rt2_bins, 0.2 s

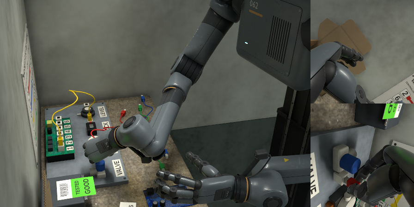R 554 -186 76, -9 -84 -53, 96 6 -27, 1, tips 28 33 124, 24 57 125, 6 43 67, -13 40 59. L 446 138 218, 47 -88 8, -88 -47 -4, 96, tips 17 13 122, 29 -106 123, 6 -107 125, -18 -107 121. Base. Camera 788 773 788, -36 -80 -49, -92 40 2

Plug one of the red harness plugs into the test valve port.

0 128 128 126 128 128 128 255 128 128 128 128 128 128 128 128 128 128 128 128 128 128 128 128 128 128 0 128 128 128 128 128 128 128 128 128 128 128 128 128 128 128
